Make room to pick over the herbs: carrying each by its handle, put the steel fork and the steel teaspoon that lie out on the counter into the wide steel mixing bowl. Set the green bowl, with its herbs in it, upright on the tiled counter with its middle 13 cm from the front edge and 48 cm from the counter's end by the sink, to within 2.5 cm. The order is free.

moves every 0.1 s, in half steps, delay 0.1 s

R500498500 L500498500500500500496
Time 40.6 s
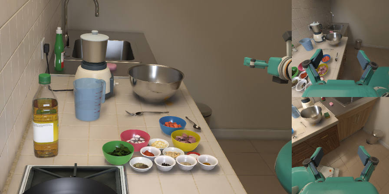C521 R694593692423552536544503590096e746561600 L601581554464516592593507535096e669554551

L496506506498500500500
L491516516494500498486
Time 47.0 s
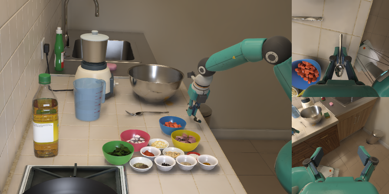C521 R694593692423552536544503590096e746561600 L561652621489593535596501529006e614570554

L472408553515504513500
L463420568517504515500
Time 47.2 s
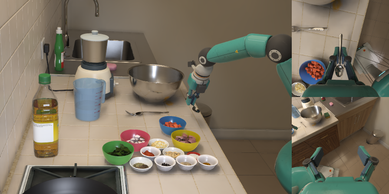C521 R694593692423552536544503590096e746561600 L559642626485590540596504527006e616569554

L459432578519504517500
L456442584519502519500
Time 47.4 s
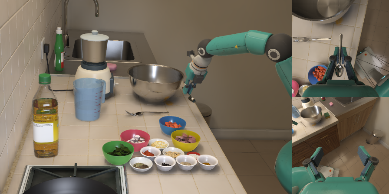C521 R694593692423552536544503590096e746561600 L555637632482588544596507526006e615569556

L452450588517502521500
L450460592515502521500
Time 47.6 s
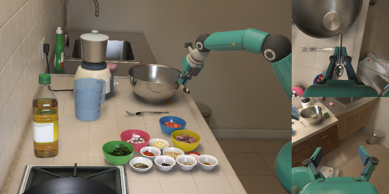C521 R694593692423552536544503590096e746561600 L549630644475582551596513526006e613572563

L448468594515502521500
L448476594513502521500
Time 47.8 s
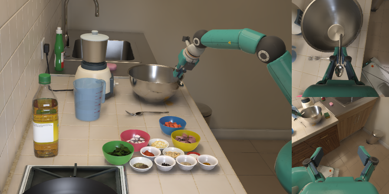C521 R694593692423552536544503590096e746561600 L545627652470578555595518526006e612574566

L450480594513500521500
L452486588511500520500
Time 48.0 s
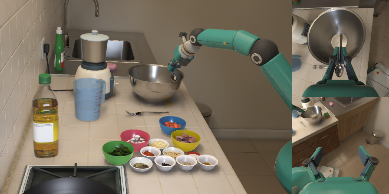C521 R694593692423552536544503590096e746561600 L538624665464572559593525527006e608581578

L457490576509500516500
L470496553
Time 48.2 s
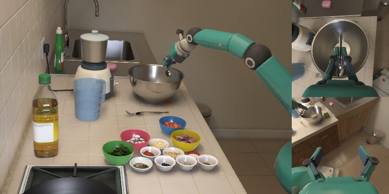C521 R694593692423552536544503590096e746561600 L534623674460568561592529527006e606588586

L481498533502498504500
L491496516
